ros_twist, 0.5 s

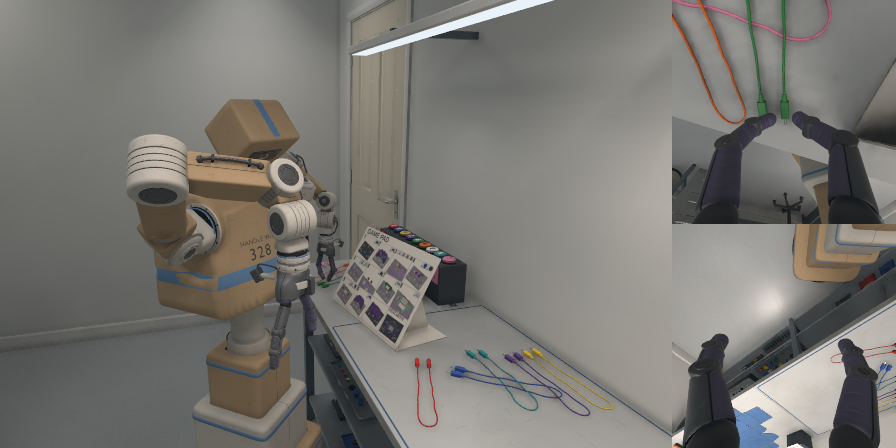R 338 -319 270, 0 0 -100, 0 100 0, 126, tips 0 -74 146, 0 74 147. L 1 535 44, -1 0 -100, 91 -42 -1, 18, tips 0 17 146, 0 -17 146. Base. Camera 723 -995 699, -39 89 -25, 91 40 0

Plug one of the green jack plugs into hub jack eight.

right_twist: {linear: {x: 0.000, y: 0.000, z: 0.000}, angular: {x: 0.00, y: 0.00, z: 0.00}}
right_gripper: {position: 0.126}
right_thumb: {thumb_x: 0.000, thumb_y: 0.000, thumb_z: 0.000}
right_index: {index_x: 0.000, index_y: 0.000, index_z: 0.000}
left_twist: {linear: {x: -0.001, y: -0.001, z: -0.054}, angular: {x: 0.01, y: -0.02, z: 0.01}}
left_gripper: {position: 0.018}
left_thumb: {thumb_x: 0.000, thumb_y: 0.000, thumb_z: 0.000}
left_index: {index_x: 0.000, index_y: 0.000, index_z: 0.000}
cmd_vel: {linear: {x: 0.000, y: 0.000}, angular: {z: 0.000}}
